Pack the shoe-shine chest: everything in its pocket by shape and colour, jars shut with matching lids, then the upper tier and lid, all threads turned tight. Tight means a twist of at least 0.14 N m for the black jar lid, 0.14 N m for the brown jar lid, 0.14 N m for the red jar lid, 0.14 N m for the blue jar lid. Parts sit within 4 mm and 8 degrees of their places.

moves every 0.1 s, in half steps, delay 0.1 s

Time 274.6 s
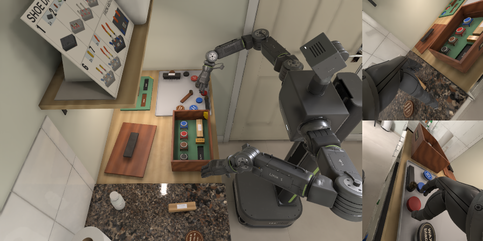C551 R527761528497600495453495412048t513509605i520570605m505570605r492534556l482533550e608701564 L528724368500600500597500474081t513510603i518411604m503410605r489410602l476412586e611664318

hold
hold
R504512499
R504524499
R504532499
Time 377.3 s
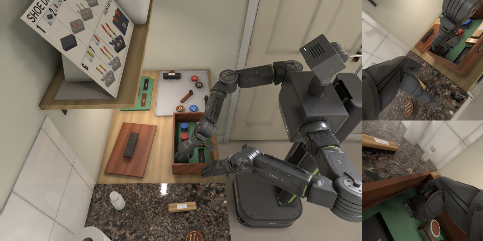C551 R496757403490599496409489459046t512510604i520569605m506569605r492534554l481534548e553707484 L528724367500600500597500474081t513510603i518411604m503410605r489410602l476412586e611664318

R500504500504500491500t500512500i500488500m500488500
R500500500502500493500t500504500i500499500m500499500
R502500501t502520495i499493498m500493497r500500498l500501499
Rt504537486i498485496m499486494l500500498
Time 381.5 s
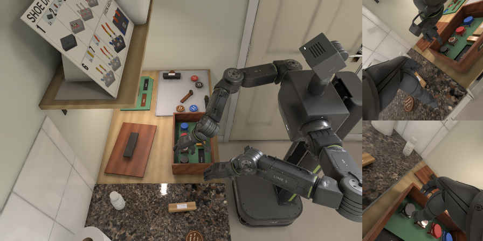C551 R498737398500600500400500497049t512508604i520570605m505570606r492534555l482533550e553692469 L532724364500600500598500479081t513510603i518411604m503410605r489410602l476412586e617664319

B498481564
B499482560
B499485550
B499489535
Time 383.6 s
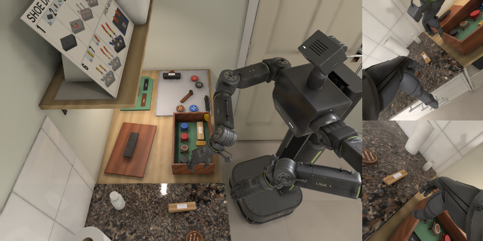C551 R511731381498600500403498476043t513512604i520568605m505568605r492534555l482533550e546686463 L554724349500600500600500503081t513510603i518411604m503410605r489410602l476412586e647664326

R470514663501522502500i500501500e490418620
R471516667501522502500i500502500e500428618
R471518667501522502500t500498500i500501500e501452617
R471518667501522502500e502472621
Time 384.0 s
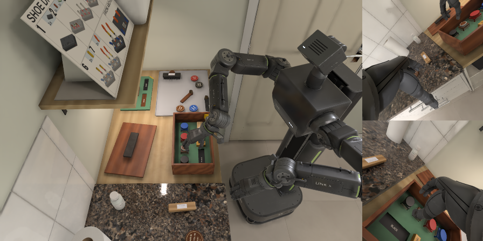C551 R506732406496600499401495487043t513512604i520568605m506567605r492534555l482533550e543673484 L554724349500600500600500503081t513510603i518411604m503410605r489410602l476412586e647664326

R471520667501522502500e505490623
R471520667501522502500e509502624
R470520665501522502500e515510622
R472518664501524504500e521518621
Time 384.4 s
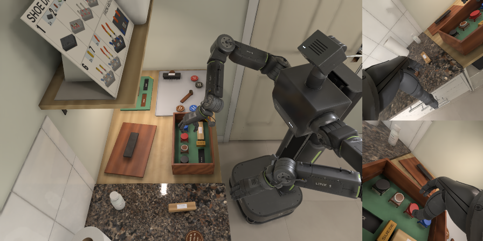C551 R501736434494600500400494499044t513511604i520568605m506568605r492534555l482533550e544669505 L554724349500600500600500503081t513510603i518411604m503410605r489410602l476412586e647664326

R472518662499526504500
R472518662499530504500
R470520663497538503500
R470520663497546503500
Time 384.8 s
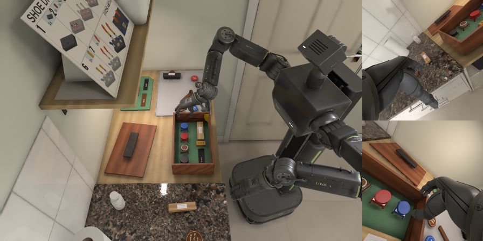C551 R496739461492600500401492514044t513511604i520568605m506568605r492534555l482533550e548673526 L554724349500600500600500503081t513510603i518411604m503410605r489410602l476412586e647664326

R472520662497556503500e536530575
R472518662495562505500e535526563
R471518660495566505500e532526554
R469518661493570506500e531526548
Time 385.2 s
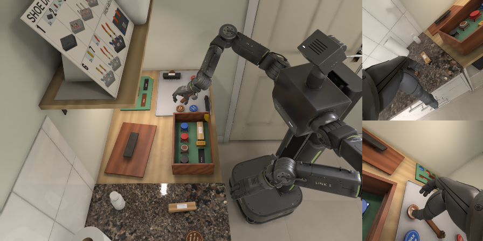C551 R491742488490599500410491542044t513511604i520568605m506568605r492534555l482533550e555678540 L554724349500600500600500503081t513510603i518411604m503410605r489410602l476412586e647664326

R470518663493570504500e527526539
R470518663493570504500e520524530
R472518662493570504500e517524525
R472518662493570506500e510520516
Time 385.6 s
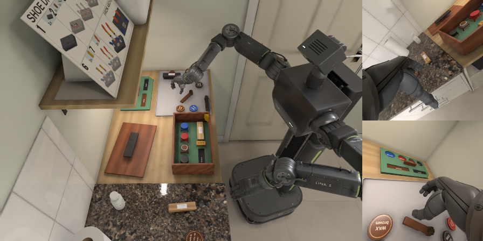C551 R486746515488599499433492574044t513511604i520568605m506568605r492534555l482533550e560683548 L554724349500600500600500503081t513510603i518411604m503410605r489410602l476412586e647664326

R472518662493570506500
R469516661491570506500
R471518658491570504500
R471520650491566504500
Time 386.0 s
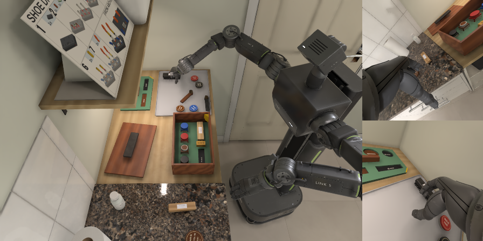C551 R481749542485599500468495594044t513511604i520568605m506568605r492534555l482533550e562686551 L554724349500600500600500503081t513510603i518411604m503410605r489410602l476412586e647664326

R478526621493554504500e467518467
R485530585497538505500
R492524548
R497512519501510504500
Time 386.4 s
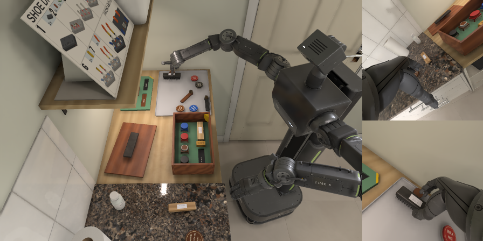C551 R477754563484599500500500600044t513511604i520568605m506568605r492534555l482533550e558690547 L554724349500600500600500503081t513510603i518411604m503410605r489410602l476412586e647664326

hold
hold
hold
hold
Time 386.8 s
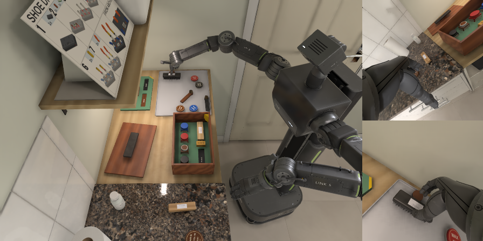C551 R476755566482598501504500600044t513511604i520568605m506568605r492534555l482533550e557691546 L554724349500600500600500503081t513510603i518411604m503410605r489410602l476412586e647664326

hold
hold
R501498496
hold
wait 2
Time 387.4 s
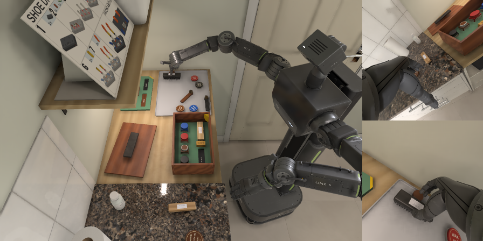C551 R476755566482598501504500600044t513511604i520568605m506568605r492534555l482533550e556691546 L554724349500600500600500503081t513510603i518411604m503410605r489410602l476412586e647664326

hold
R504512499499500498500
R504526499
R504536499
R504536499t500503500i500497500m500498500
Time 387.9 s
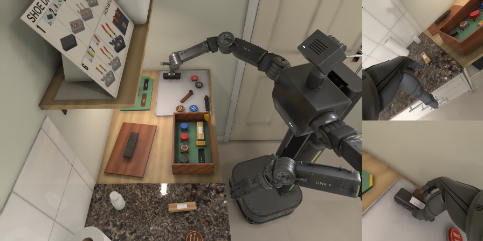C551 R476758565483599501504500600044t513511604i520568605m506568605r492534555l482533550e556692545 L554724349500600500600500503081t513510603i518411604m503410605r489410602l476412586e647664326

R502526499t500505500i500492500m500492500
R502514499i500495500m500490500
R502504499t500505500i500495500m500496500
Rt500504500i500496500m500496500
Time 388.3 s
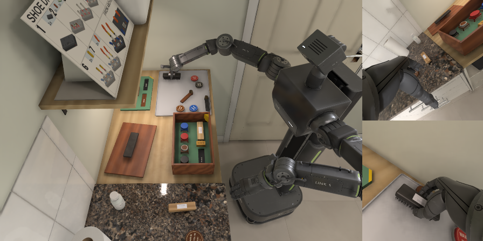C551 R476763566483599501504500600033t513515604i520562605m506560605r492534555l482533550e555694544 L554724349500600500600500503081t513510603i518411604m503410605r489410602l476412586e647664326

Rt500503500i500498500m499499500
R504496499500498500500t500510498i499495499m499494498r500501499l501500498
R504476493500496500500t501518496i499492498m499491497r500500497
R505454480500494500500t501520495i499491498m500490497
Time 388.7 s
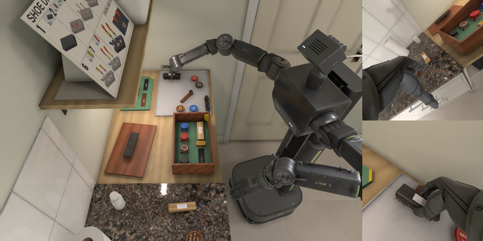C551 R476762565483599501504500600030t513517604i520560605m505560605r492534554l482533549e555694544 L554724349500600500600500503081t513510603i518411604m503410605r489410602l476412586e647664326

R508436442499484498500t502521495i499489498m500489497l501500498
R512434404501472496500r500500498e513460509
R516440370500462494500r500500498l500500498
R518450353500458494500i499490497r500500498l500500498
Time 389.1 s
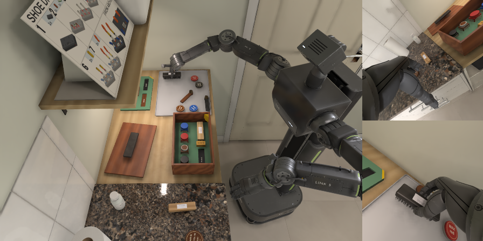C551 R477753555485599499493500600029t513517604i520559606m505559605r492534552l483533547e557690547 L554723349500600500600500503081t513510603i518411604m503410605r489410602l476412586e647664326

R518456345500454492500e494464483
R519460342500454492500r499500498l500500498e487460472
R519460342498452492500e482454463
R519462342498454494500e479460458
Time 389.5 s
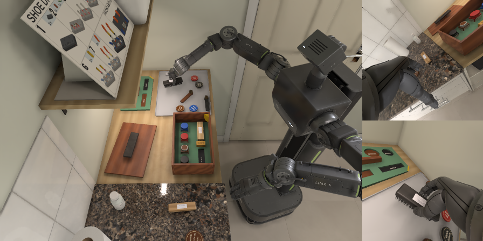C551 R480746530489599496468500595029t513517604i520559605m505559605r492533549l482533545e557684545 L554724349500600500600500503081t513510603i518411604m503410605r489410602l476412586e647664326

R519460340497454495500e477460452
R519460340497454495500t501521494r500501499l500501499e474466447
R519462340495452495500e475456436
R519462342495452495500e476454430
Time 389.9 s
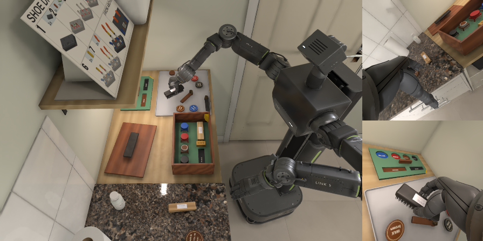C551 R482740503493600493444502583029t513517604i520559605m505559605r492534548l482534544e554677538 L554724349500600500600500503081t513510603i518411604m503410605r489410602l476412586e647664326

R521464344495452495500e477458427
R525466349495456495500e478470429
R526476369495462497500r500501499l500501499e481484441
R526484394495468497500e486490452
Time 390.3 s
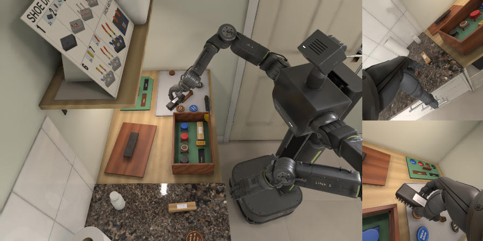C551 R485734477498599490425505565029t512518604i520559605m505559605r492534548l482534543e550670526 L554724349500600500600500503081t513510603i518411604m503410605r489410602l476412586e647664326

R530494410495472497500e488494460
R535502412496472499500e488496462
R548512397494468500500e486498454
R560522381494464500500e484502444
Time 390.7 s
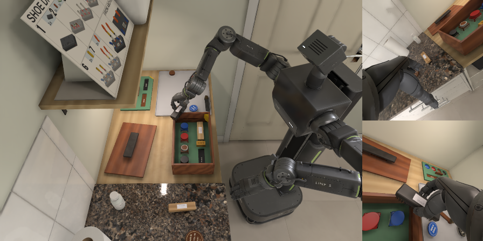C551 R490733461501599488415508552029t512518604i520559605m505559605r492535547l482535543e548668519 L554724349500600500600500503081t513510603i518411604m503410605r489410602l476412586e647664326

R571528366491460498500e481506435
R574530363491458498500e481508428
R576532363491458498500e482514424
R576534364491458498500
